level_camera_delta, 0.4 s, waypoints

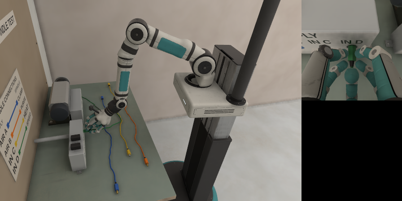R -301 834 901, -69 69 -21, 36 58 73, 25, tips 0 -24 147, 23 -8 147, 9 13 147, 12 -17 93, -16 -5 146. Base. Camera 904, 4 56 83, 100 -7 0

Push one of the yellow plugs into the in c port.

R526472495501489499499t500500500i500500500m500500500r500500501l500500500
